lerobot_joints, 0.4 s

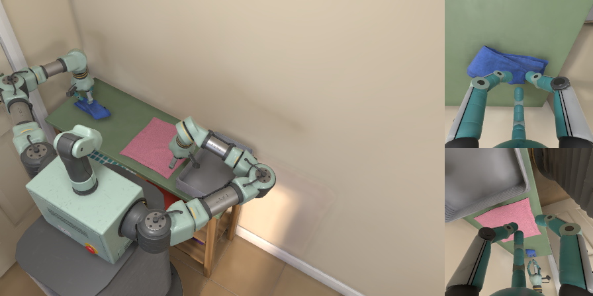R joints 84 31 -75 126 -128 104 113, 404 -38 166, 10 29 -95, -62 76 17, 24, tips 0 -10 147, 34 20 147, -9 5 146. L joints 88 66 -95 78 115 -97 -9, 506 528 74, 4 8 -100, -61 79 4, 27, tips 0 22 147, 18 -11 147, -18 -11 147. Torso joints 313. Base. Camera -315 -561 1388, 55 26 -79, 51 -86 7
{"right_j1.pos": 83.8, "right_j2.pos": 31.1, "right_j3.pos": -74.7, "right_j4.pos": 126.0, "right_j5.pos": -127.5, "right_j6.pos": 104.4, "right_j7.pos": 113.3, "right_grip.pos": 17, "right_thumb_x.pos": 0.0, "right_thumb_y.pos": -10.3, "right_thumb_z.pos": 146.8, "right_index_x.pos": 34.3, "right_index_y.pos": 19.9, "right_index_z.pos": 147.1, "right_middle_x.pos": -8.5, "right_middle_y.pos": 4.7, "right_middle_z.pos": 146.4, "left_j1.pos": 87.5, "left_j2.pos": 66.0, "left_j3.pos": -94.9, "left_j4.pos": 78.4, "left_j5.pos": 115.0, "left_j6.pos": -97.3, "left_j7.pos": -9.4, "left_grip.pos": 19, "left_thumb_x.pos": 0.0, "left_thumb_y.pos": 21.9, "left_thumb_z.pos": 146.8, "left_index_x.pos": 18.1, "left_index_y.pos": -10.6, "left_index_z.pos": 146.9, "left_middle_x.pos": -18.5, "left_middle_y.pos": -10.6, "left_middle_z.pos": 146.5, "t1.pos": 313.0, "forward.pos": 0.0, "left.pos": 0.0, "turn_left.pos": 0.0}

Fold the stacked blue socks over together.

{"right_j1.pos": 83.9, "right_j2.pos": 31.1, "right_j3.pos": -74.7, "right_j4.pos": 126.1, "right_j5.pos": -127.4, "right_j6.pos": 104.5, "right_j7.pos": 113.3, "right_grip.pos": 16, "right_thumb_x.pos": 0.0, "right_thumb_y.pos": -10.5, "right_thumb_z.pos": 146.8, "right_index_x.pos": 34.0, "right_index_y.pos": 19.6, "right_index_z.pos": 147.0, "right_middle_x.pos": -8.7, "right_middle_y.pos": 4.8, "right_middle_z.pos": 146.6, "left_j1.pos": 86.6, "left_j2.pos": 63.5, "left_j3.pos": -95.2, "left_j4.pos": 60.4, "left_j5.pos": 121.9, "left_j6.pos": -97.5, "left_j7.pos": -5.8, "left_grip.pos": 20, "left_thumb_x.pos": 0.0, "left_thumb_y.pos": 22.2, "left_thumb_z.pos": 146.9, "left_index_x.pos": 18.8, "left_index_y.pos": -10.9, "left_index_z.pos": 147.1, "left_middle_x.pos": -19.3, "left_middle_y.pos": -10.9, "left_middle_z.pos": 146.8, "t1.pos": 311.5, "forward.pos": 0.0, "left.pos": 0.1, "turn_left.pos": 0.0}
